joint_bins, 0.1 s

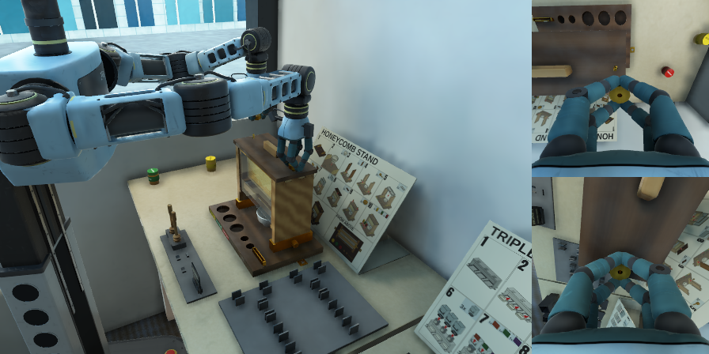R joints 93 -3 -97 48 -84 87 -165, 562 21 285, 0 0 -100, 82 58 0, 0, tips 20 -1 129, 19 5 131, -19 3 130, -19 -4 130. L joints 67 49 -51 97 -104 113 146, 498 272 337, 0 1 -100, -28 96 1, 0, tips 19 5 130, 19 -8 130, -19 -6 131, -19 6 130. Torso joints 802. Base. Camera 360 -822 717, 13 87 -48, 99 -15 0

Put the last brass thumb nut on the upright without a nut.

128 128 128 128 128 128 128 0 128 128 128 128 128 128 128 128 128 128 128 128 129 129 127 128 129 127 128 0 128 128 128 128 128 128 128 128 128 128 128 128 128 128 128 128
